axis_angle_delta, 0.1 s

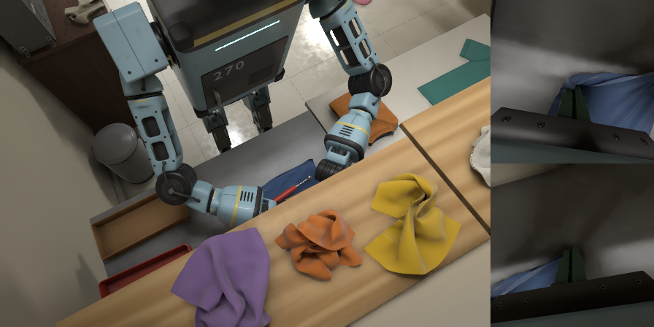R 575 -99 22, 43 -1 -90, 0 -100 1, 2. L 515 76 29, 34 0 -94, -2 -100 -1, 3. Base. Camera 610 -234 1045, -35 13 -93, 47 88 -6

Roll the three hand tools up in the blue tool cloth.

right position: 0.0 0.0 0.0; gripper: 0.4
left position: 0.4 0.1 0.2; rotation: 0.22 -0.98 0.00 0.5; gripper: 0.4
base: 0.0 0.0 0.0
